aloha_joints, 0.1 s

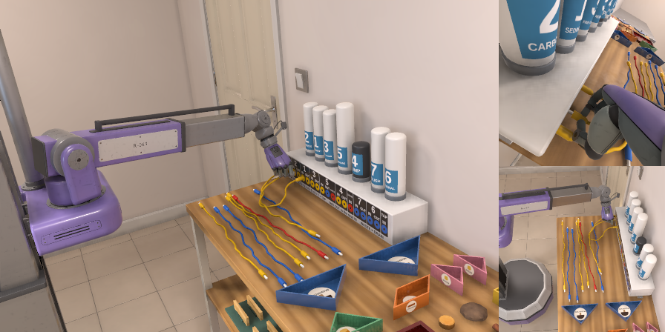R joints -15 81 230 -27 -79 116, 783 113 32, 21 20 -96, -1 -98 -21, 0, tips 18 38 105, 19 58 103, 7 32 70, -8 29 65, -17 30 57. Torso joints 707. Base. Camera -2 -1341 767, 37 85 -38, 89 -44 -11
[-0.261, 1.412, 0.230, -0.478, -1.383, 2.022, 0.00, 0.018, 0.038, 0.105, 0.019, 0.058, 0.103, 0.007, 0.032, 0.070, -0.008, 0.029, 0.065, -0.017, 0.030, 0.057, 0.707, 0.000, 0.000, 0.000]

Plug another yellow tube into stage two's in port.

[-0.261, 1.412, 0.230, -0.479, -1.382, 2.021, 0.01, 0.021, 0.064, 0.082, 0.025, 0.033, 0.081, 0.007, 0.032, 0.071, -0.009, 0.029, 0.063, -0.016, 0.030, 0.058, 0.707, 0.000, 0.000, 0.000]
